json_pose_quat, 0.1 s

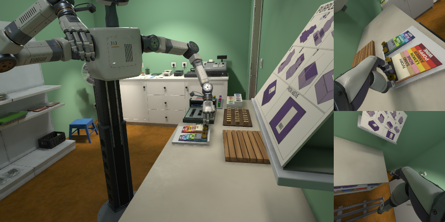R 457 -325 524, 0 0 -100, 100 0 0, 96, tips 15 -12 123, 21 106 124, 4 106 125, -13 107 122, -28 104 102. L 347 429 55, 0 0 -100, -70 71 0, 18, tips 16 -30 124, 24 -63 125, 6 -62 125, -11 -43 56, -22 -42 51. Base. Camera 1233 -605 559, -74 60 -29, 64 77 -5
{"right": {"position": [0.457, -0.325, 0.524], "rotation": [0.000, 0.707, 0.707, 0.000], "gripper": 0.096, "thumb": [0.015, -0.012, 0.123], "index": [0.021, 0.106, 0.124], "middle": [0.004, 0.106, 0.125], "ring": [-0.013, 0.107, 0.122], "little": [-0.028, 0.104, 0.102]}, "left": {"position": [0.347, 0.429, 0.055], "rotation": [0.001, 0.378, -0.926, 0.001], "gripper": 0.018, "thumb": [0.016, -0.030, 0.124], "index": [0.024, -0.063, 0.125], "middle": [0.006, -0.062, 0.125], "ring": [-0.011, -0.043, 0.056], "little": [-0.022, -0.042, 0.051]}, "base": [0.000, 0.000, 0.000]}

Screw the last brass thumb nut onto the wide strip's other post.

{"right": {"position": [0.456, -0.326, 0.524]}, "left": {"position": [0.348, 0.427, 0.055], "rotation": [0.000, 0.277, -0.961, 0.000], "gripper": 0.003, "thumb": [0.017, -0.044, 0.120], "index": [0.023, -0.058, 0.124], "middle": [0.006, -0.058, 0.124], "ring": [-0.010, -0.043, 0.056], "little": [-0.021, -0.041, 0.051]}}
